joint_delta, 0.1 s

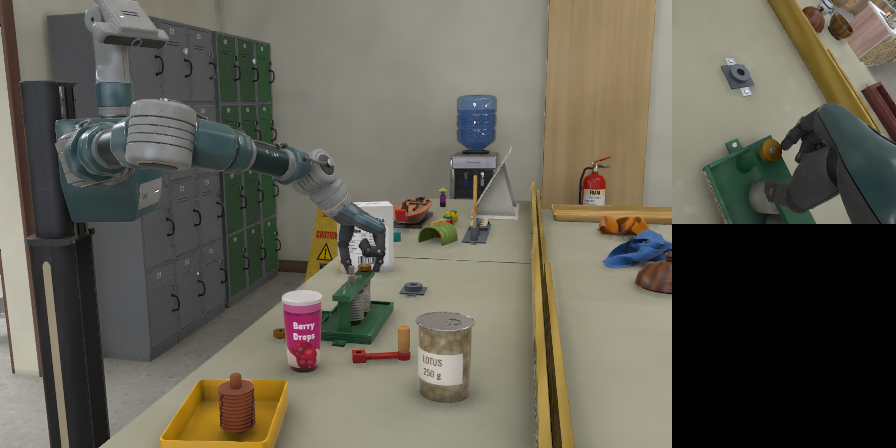R joints 104 49 -114 105 68 -46 45, 585 -122 99, 0 -1 -100, 93 38 0, 24, tips 15 19 124, 15 74 125, 7 43 74, -10 40 66, -21 39 60. Torso joints 600. Camera 632 -1359 414, -8 98 -18, 100 8 -2

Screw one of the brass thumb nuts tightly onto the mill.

R495479507495491493520499t499500500i500500500m500500500r500500500l500500500
